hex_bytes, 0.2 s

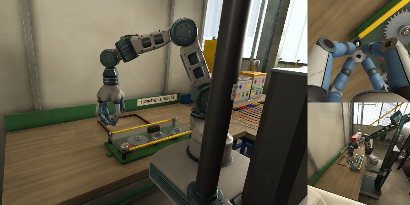R -164 322 744, 0 100 0, 65 0 -76, 21, tips 0 -20 157, 20 0 157, 0 20 157, -20 0 157. Base. Camera 443, 2 30 96, 100 -6 0

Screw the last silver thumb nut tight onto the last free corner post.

7FB7FE8307FF7FE709F5C800800800800800800800800800800800800800800800
